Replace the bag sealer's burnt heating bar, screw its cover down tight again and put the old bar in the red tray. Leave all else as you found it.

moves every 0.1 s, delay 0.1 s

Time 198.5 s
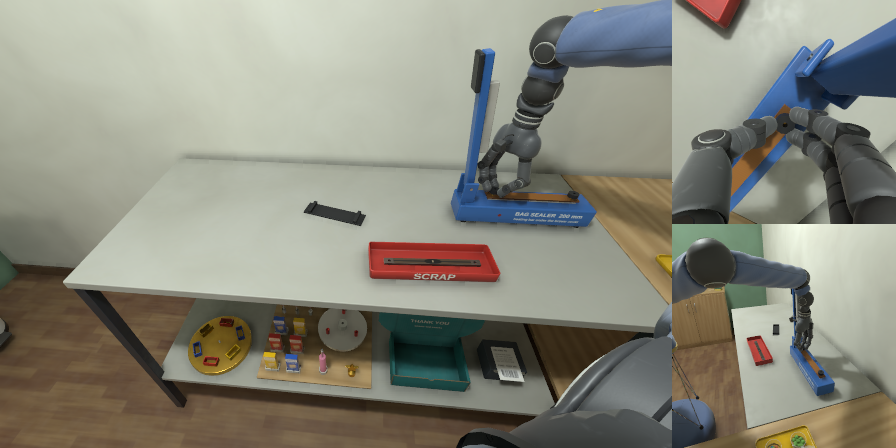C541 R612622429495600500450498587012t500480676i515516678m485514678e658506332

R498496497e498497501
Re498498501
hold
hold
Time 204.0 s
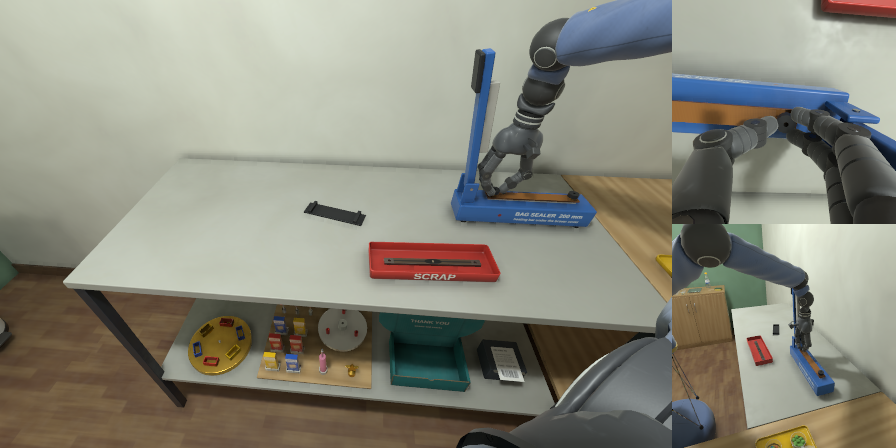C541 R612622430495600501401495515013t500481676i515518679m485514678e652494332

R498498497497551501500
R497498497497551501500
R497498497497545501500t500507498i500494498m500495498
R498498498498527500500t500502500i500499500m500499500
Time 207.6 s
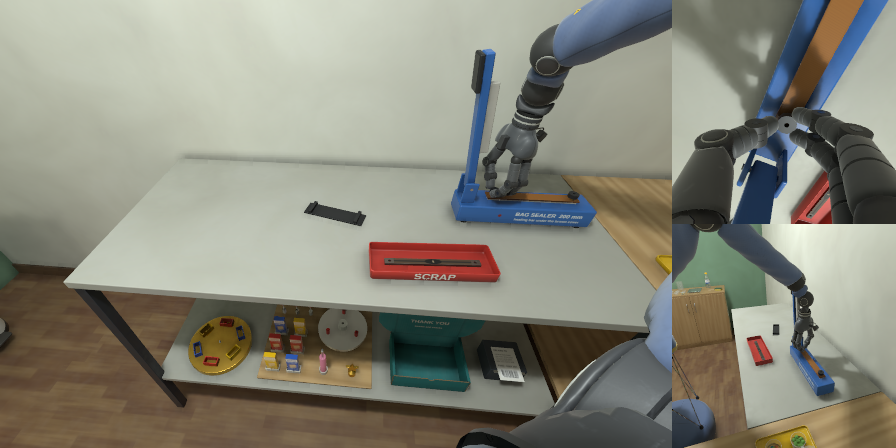C541 R611623430494600501527503404015t500482676i515519678m485518678e633473335

R501498498497553501500i500493498
R501498497497553501500
R500498497497553500500
R500498497497552500500
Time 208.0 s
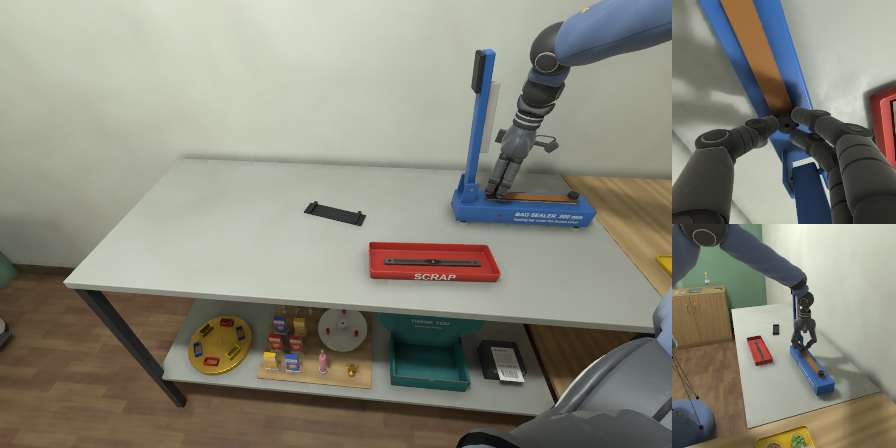C541 R612623430495600501443498418014t500482676i515518678m485518678e643482333

R500498497497552500500
R499498497497551501500
R499498497497550501500e511521503
R499498497497550501500
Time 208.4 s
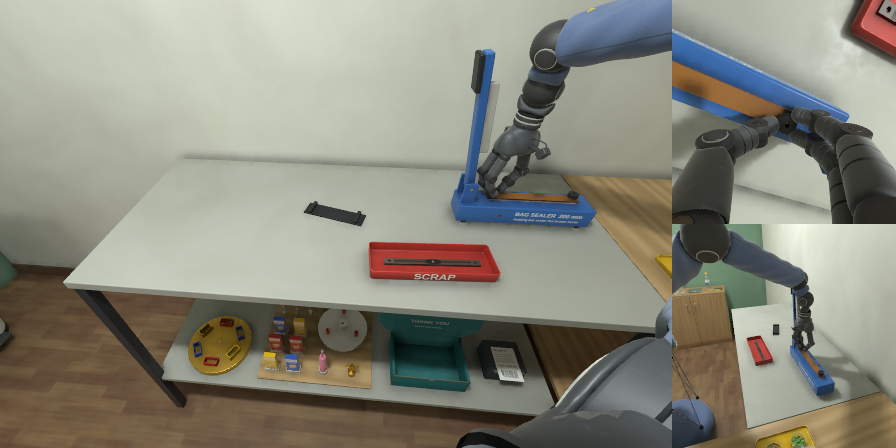C541 R613623430495600501402496481013t500482676i515519678m485518678e650492332

R498498497497550501500
R498498497497550501500
R498498497497550500500
R498498498497551500500
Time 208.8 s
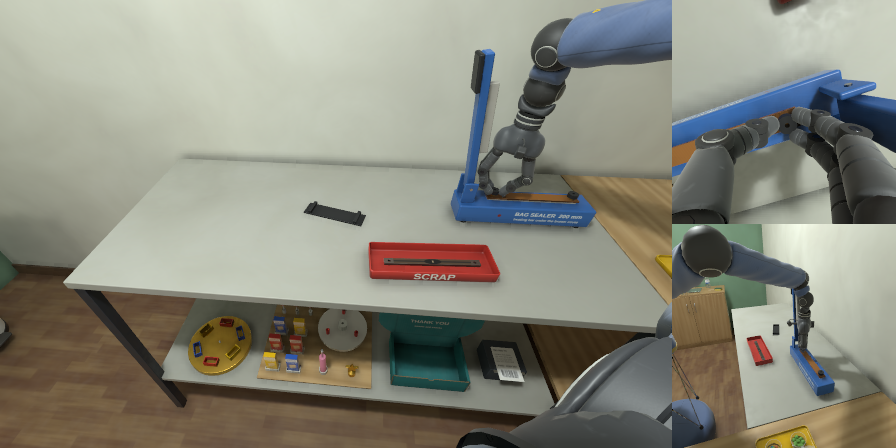C541 R612623429495600500411495545013t500483676i515519678m485518678e656500332

R498497498498542501500t500505498i500496498m500496498
R498497499499524501500t500501500i500499500m500499500
Rt500499500i500501500m500501500
R499497499500499500500t500498500i500503500m500503500
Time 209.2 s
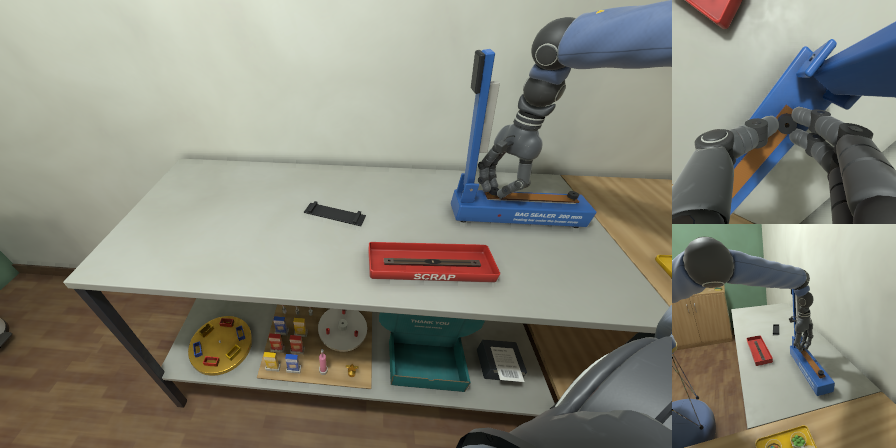C541 R612623429495600500452497587015t500481677i515519678m485519678e659506331

R499497499501487500500t500497499i500504500m500504500
R500498499502469500500t500493500i500507500m500507500
R500498500502455499500t500492500i500505500
R500498500503450499500t500494500
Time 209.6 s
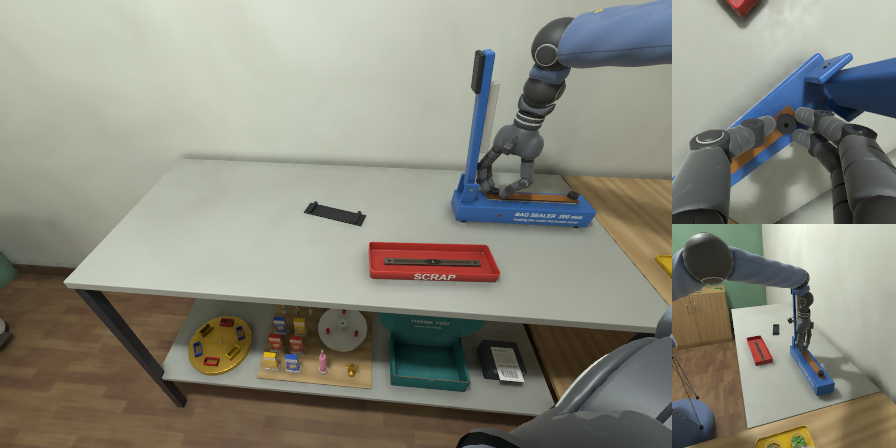C541 R612622429495600500427496569025t500476676i515524678m485524678e658504332

R500498500503450500500
R500498499503450500500e487482503
R500498499503450499500
R499497500503450499500
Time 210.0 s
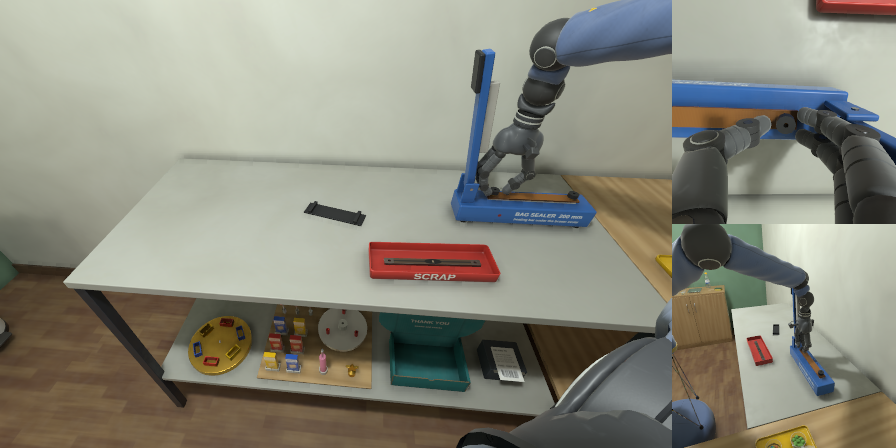C541 R612622429495600500400495500032t500472676i515526678m485527678e653495332

R499497500503449500500
R499498500503448500500
R499499499503448500500
R498498499503448500500
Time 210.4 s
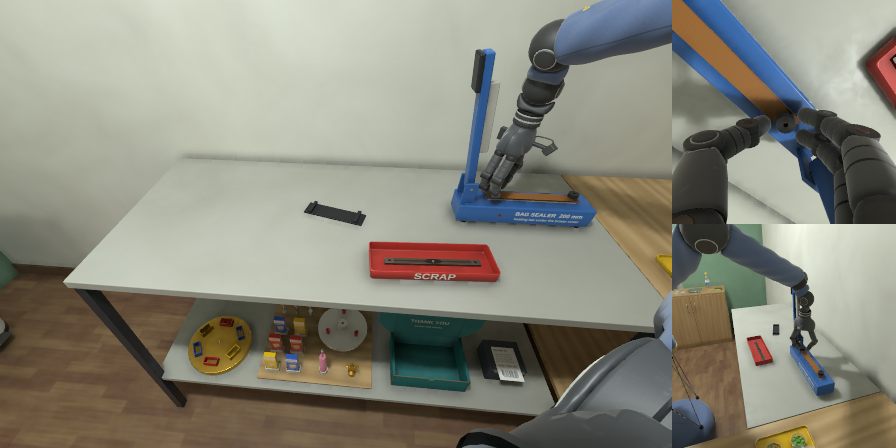C541 R612622430495600500428497431032t500472676i515526678m485527678e646486333

R498497499503447500500
R498498499504447500500e479481506
R499498499504447499500t500503500i500496500m500496500
R499498499503448499500t500504500i500495500
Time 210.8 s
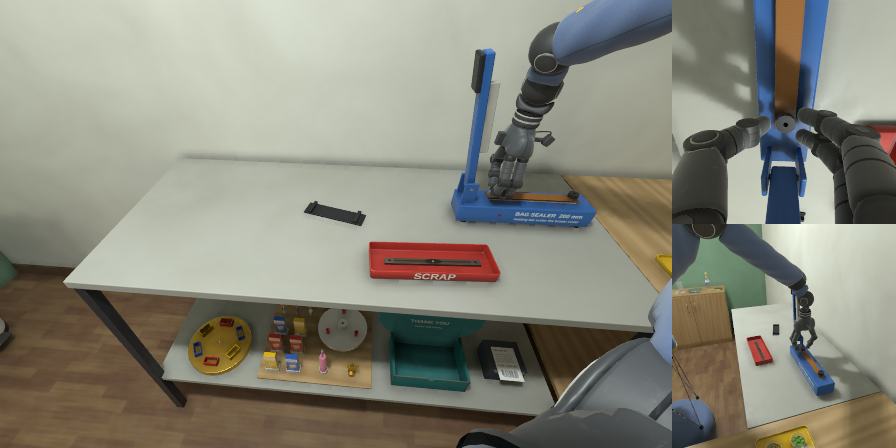C541 R612622430495600501499501400032t500472676i515526678m485527678e638477334

R498498498503448500500i500495500m500496500
R498499498503447500500t500504500i500495500m500496500
R499499498503451500500t500504500i500495500m500496500
R499499498502469500500t500504500i500495500m500496500
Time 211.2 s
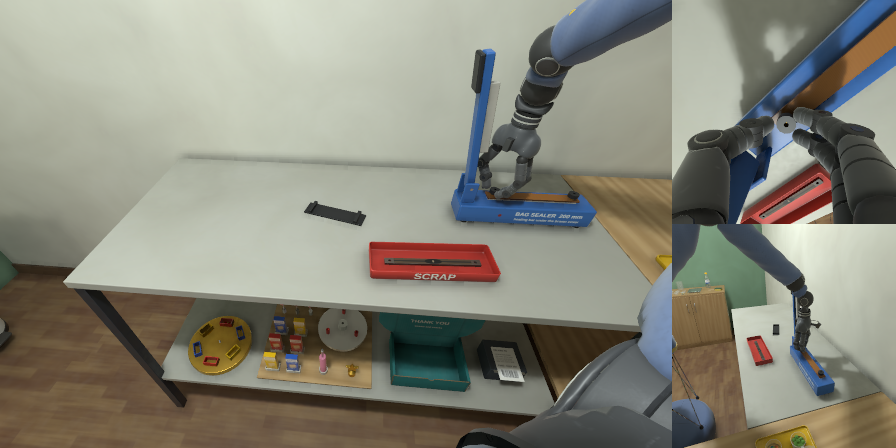C541 R611622430495600500570504428022t500477676i515520678m485522678e627469337

Rt500504500i500498500m500496500
Rt500504500i500500499m500496500
R500498499t500499500m500495500
R500498499500504500500t500502499i500496499m500499499
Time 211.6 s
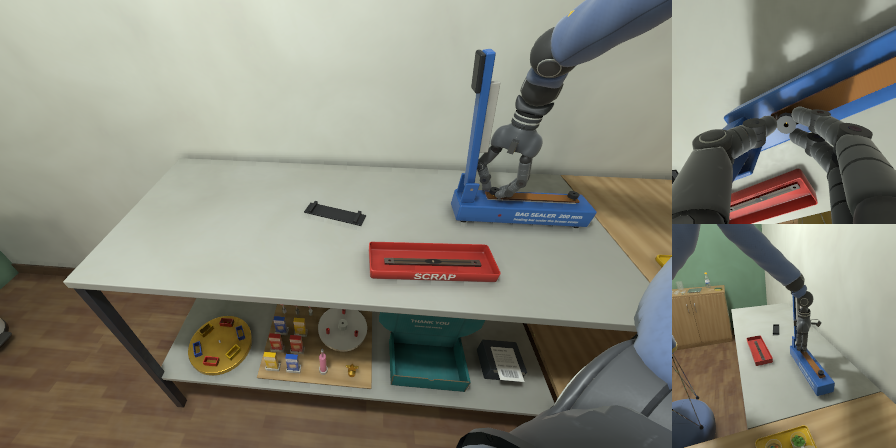C541 R611622430495600501581505442017t500479677i515519678m485518678e624466337

R500498499499522500500t500506497i500493498m500496498
R500498500498541500500t500507498i500494499m500497498
R501499499498551501500i500495499m500496499
R501498499497553501500t500507498i500495498m500496498
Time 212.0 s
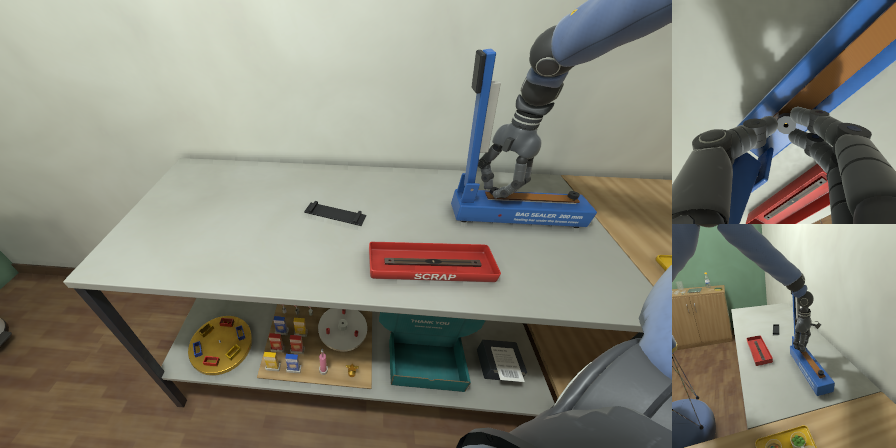C541 R612622430495600501551503414014t500481676i515517678m485517677e629470336

R501498499497553500500t500507497i500494498m500494498
R500498499497553500500t500509497i500493498
R500498498497553500500m500493498e518522501
R501499498497553500500t500509497i500492497
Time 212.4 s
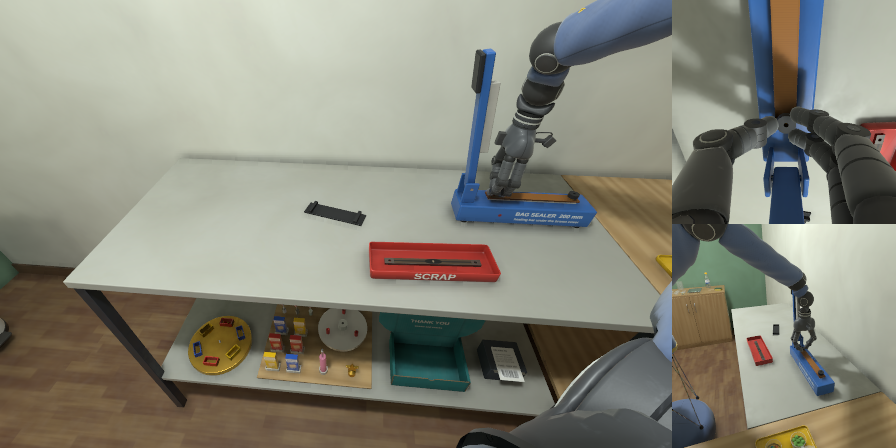C541 R612622430495600501474500403013t500481676i515517678m485517677e640479334

R500498498497552500500
R500498497497552501500
R500498497497552501500
R500498497497551500500
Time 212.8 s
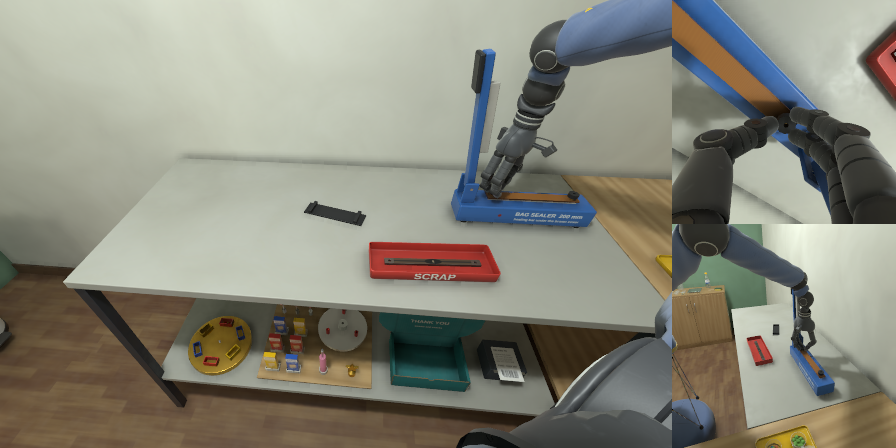C541 R612622430495600501414496449012t500481676i515517678m485517678e648488332

R500499497497551500500
R499498497497550501500
R499498497497550501500e508519503
R499499497497550500500
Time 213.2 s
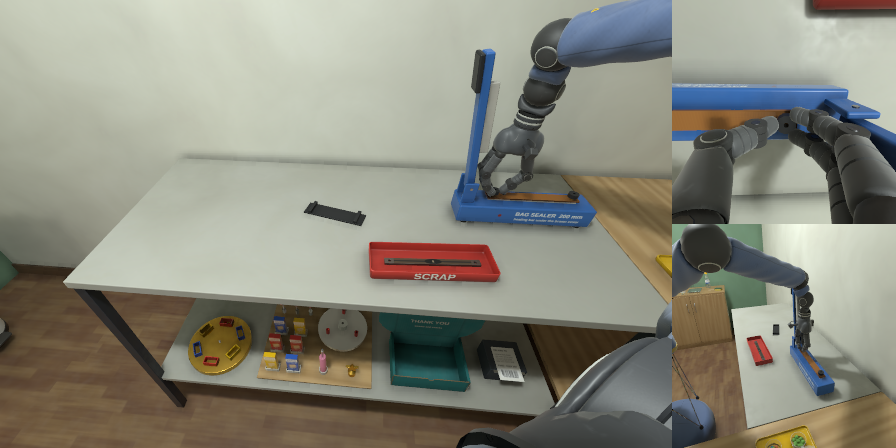C541 R612623429495600501403495522012t500482676i515517678m485517678e654497332

R499498497497550500500
R499498498497550501500t500508497
R499498498498539501500t500504499i500496499m500497499
R499498498499521500500t500499500i500499500m500501500
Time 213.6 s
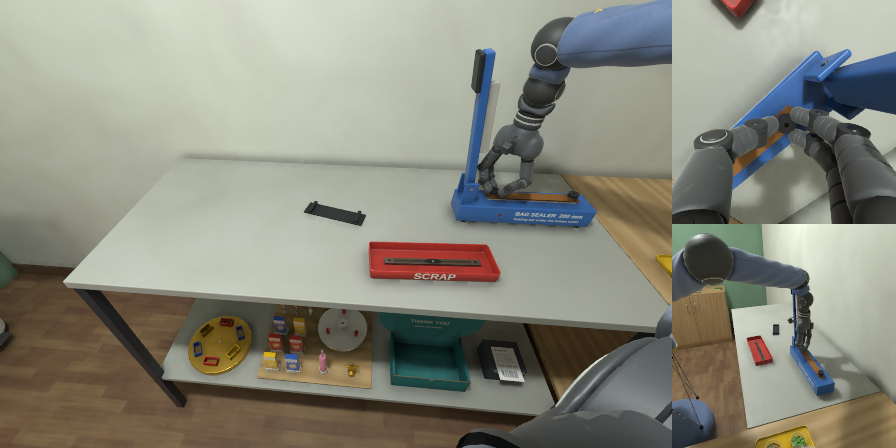C541 R612622429495600500443497582012t500482676i515517678m485517678e658504332

R499497499500506500500t500498500i500501500m500502500
R499497499500498500500t500497500i500503499m500503500
R500498499501484500500t500496500i500504499m500504500
R501498499502465500500t500493500i500508499m500508500
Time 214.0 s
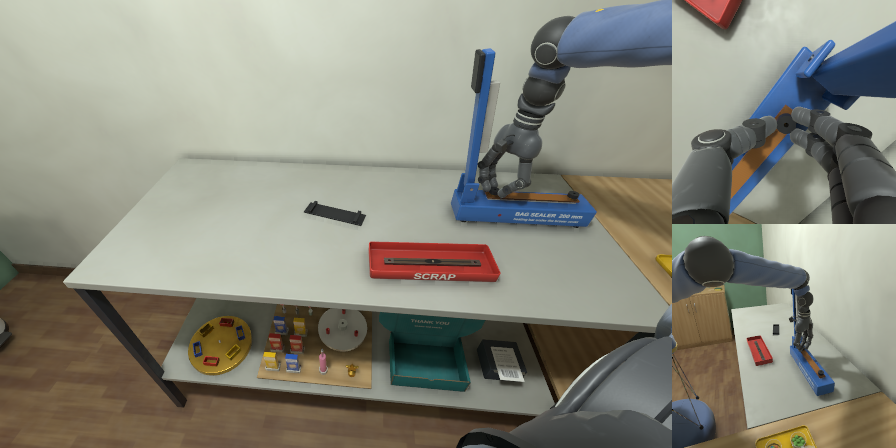C541 R612622429495600500448497585018t500479676i515519678m485519678e658506332

R500498499502453500500i500507500
R500497499503450499500
R500498500503450499500
R500498500503449500500
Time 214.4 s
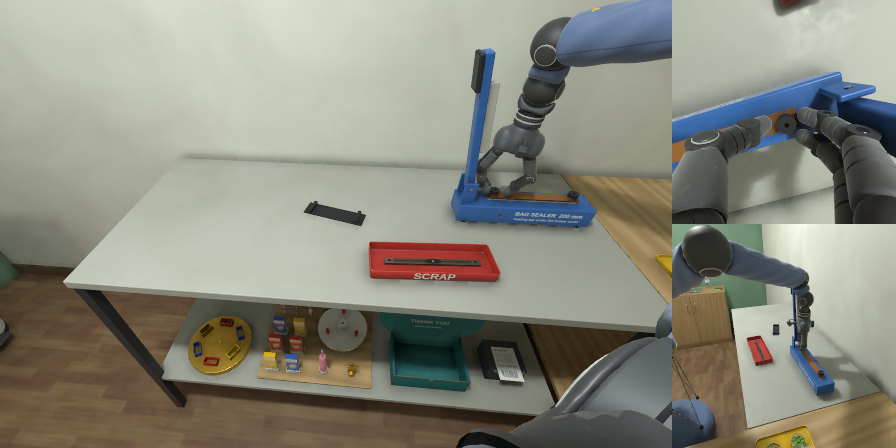C541 R612622429495600500406496533031t500473676i515526678m485526678e655500332

R499498500503449500500
R499498500503450500500e485481505
R499498500503450499500
R499498499503449499500
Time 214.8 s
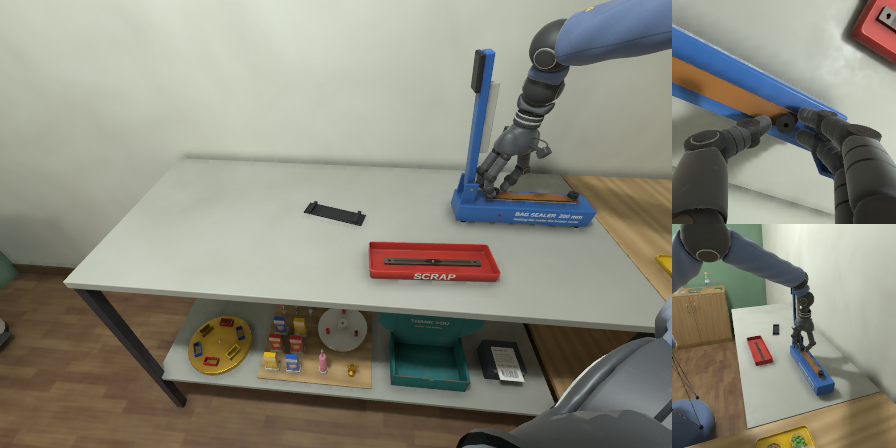C541 R612622430495600500409496460031t500473676i515527678m485527678e650491333

R498498499503448500500
R499497499503447500500
R499498499503447500500
R498498499503447500500
